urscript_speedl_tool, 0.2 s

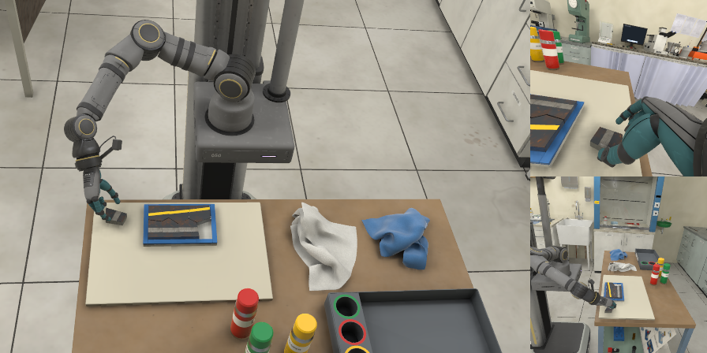R -224 1252 951, 55 83 -12, -23 1 -97, 31, tips 13 9 105, 13 68 105, 5 37 62. Base. Camera 1302, 10 75 66, 99 -13 0

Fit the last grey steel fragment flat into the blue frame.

speedl(in_tool([-0.025, 0.001, 0.053, 0.00, 0.00, 0.00]), a=5)
rq_move(160)
set_thumb([0.001, 0.000, 0.000])
set_index([0.000, -0.015, 0.000])
set_middle([0.000, 0.000, 0.000])
set_base([0.000, 0.000, 0.00])
